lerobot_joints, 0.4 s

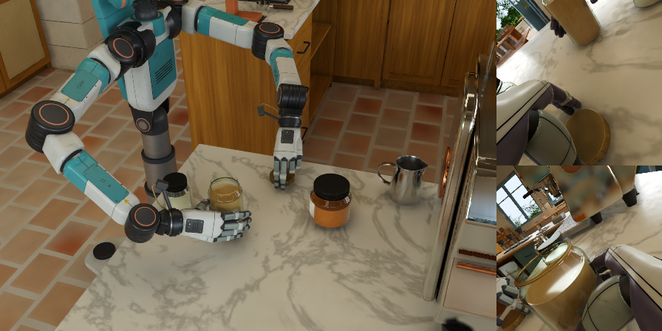R joints 44 88 -73 79 11 49 141, 465 -462 71, 19 92 -34, 98 -20 0, 93, tips 15 -10 122, 21 103 119, 4 105 123, -13 106 119, -29 102 98. L joints 82 0 -92 65 94 -48 -18, 529 -212 15, 0 0 -100, -19 98 0, 87, tips 15 4 122, 24 -98 121, 6 -99 123, -8 -31 78, -18 -32 70. Torso joints 477. Camera 877 -1378 909, -29 76 -58, 94 34 -4
{"right_j1.pos": 44.0, "right_j2.pos": 88.4, "right_j3.pos": -73.2, "right_j4.pos": 78.8, "right_j5.pos": 10.8, "right_j6.pos": 48.5, "right_j7.pos": 140.8, "right_grip.pos": 100, "right_thumb_x.pos": 15.0, "right_thumb_y.pos": -10.0, "right_thumb_z.pos": 121.6, "right_index_x.pos": 21.2, "right_index_y.pos": 103.2, "right_index_z.pos": 119.1, "right_middle_x.pos": 4.1, "right_middle_y.pos": 105.2, "right_middle_z.pos": 123.0, "right_ring_x.pos": -12.8, "right_ring_y.pos": 105.7, "right_ring_z.pos": 119.0, "right_little_x.pos": -28.7, "right_little_y.pos": 101.7, "right_little_z.pos": 98.4, "left_j1.pos": 82.1, "left_j2.pos": 0.4, "left_j3.pos": -92.4, "left_j4.pos": 65.4, "left_j5.pos": 93.5, "left_j6.pos": -48.1, "left_j7.pos": -18.3, "left_grip.pos": 94, "left_thumb_x.pos": 15.1, "left_thumb_y.pos": 4.0, "left_thumb_z.pos": 122.3, "left_index_x.pos": 24.0, "left_index_y.pos": -97.7, "left_index_z.pos": 121.0, "left_middle_x.pos": 6.5, "left_middle_y.pos": -98.7, "left_middle_z.pos": 122.9, "left_ring_x.pos": -8.3, "left_ring_y.pos": -31.5, "left_ring_z.pos": 78.2, "left_little_x.pos": -18.4, "left_little_y.pos": -32.2, "left_little_z.pos": 70.3, "t1.pos": 476.7}

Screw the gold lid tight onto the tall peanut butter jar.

{"right_j1.pos": 44.0, "right_j2.pos": 88.4, "right_j3.pos": -73.2, "right_j4.pos": 78.7, "right_j5.pos": 10.7, "right_j6.pos": 48.6, "right_j7.pos": 140.8, "right_grip.pos": 78, "right_thumb_x.pos": 15.2, "right_thumb_y.pos": 5.5, "right_thumb_z.pos": 122.3, "right_index_x.pos": 21.2, "right_index_y.pos": 90.5, "right_index_z.pos": 122.7, "right_middle_x.pos": 4.1, "right_middle_y.pos": 90.6, "right_middle_z.pos": 123.0, "right_ring_x.pos": -12.7, "right_ring_y.pos": 89.9, "right_ring_z.pos": 119.2, "right_little_x.pos": -27.7, "right_little_y.pos": 92.3, "right_little_z.pos": 103.1, "left_j1.pos": 82.1, "left_j2.pos": 0.4, "left_j3.pos": -92.4, "left_j4.pos": 65.4, "left_j5.pos": 93.6, "left_j6.pos": -48.1, "left_j7.pos": -18.3, "left_grip.pos": 68, "left_thumb_x.pos": 15.2, "left_thumb_y.pos": -8.7, "left_thumb_z.pos": 122.3, "left_index_x.pos": 24.0, "left_index_y.pos": -84.4, "left_index_z.pos": 123.3, "left_middle_x.pos": 6.4, "left_middle_y.pos": -84.5, "left_middle_z.pos": 123.0, "left_ring_x.pos": -8.3, "left_ring_y.pos": -31.5, "left_ring_z.pos": 78.1, "left_little_x.pos": -18.2, "left_little_y.pos": -32.3, "left_little_z.pos": 70.5, "t1.pos": 476.7}
